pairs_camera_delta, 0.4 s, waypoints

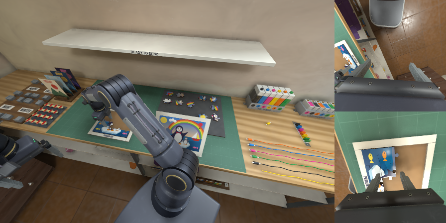R -379 61 788, 0 66 76, 20 -74 64, 56. L -425 189 412, 0 66 75, -60 60 -53, 110. Base. Head -53 49. Camera 675, 0 -66 -75

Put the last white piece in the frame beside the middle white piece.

R: position x=+132 y=-68 z=+34 rotation rx=+0.0 ry=-0.6 rz=-0.5 | L: position x=+1 y=+0 z=+0 rotation rx=+0.0 ry=+0.0 rz=+0.0 | base forward=+0 left=+0 turn_left=+0.0
